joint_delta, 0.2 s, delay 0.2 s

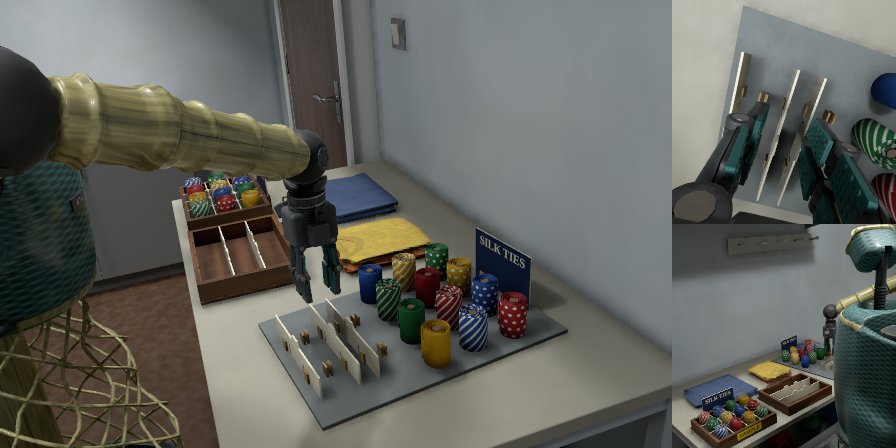R joints 120 45 51 116 102 67 -52, 664 -201 123, 0 -1 -100, 92 39 0, 40. Torso joints 636. Base. Camera 721 -1089 630, -1 91 -41, 100 -3 -9

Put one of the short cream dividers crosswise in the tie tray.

R495509493493494496486472 B500500500
